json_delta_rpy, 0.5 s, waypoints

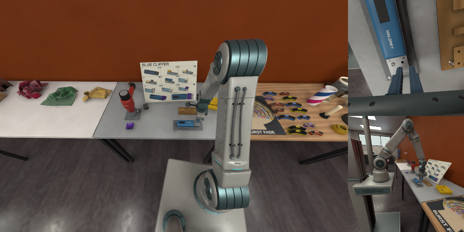R 479 68 52, 1 -1 -100, 100 2 1, 12. Base. Camera -5 162 730, 58 9 -81, 16 -99 0

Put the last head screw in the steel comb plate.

{"arm": {"position": {"x": 106.0, "y": -6.0, "z": 9.3}, "rotation": {"roll": 0.4, "pitch": 0.1, "yaw": 36.1}, "grip": 0.21}}
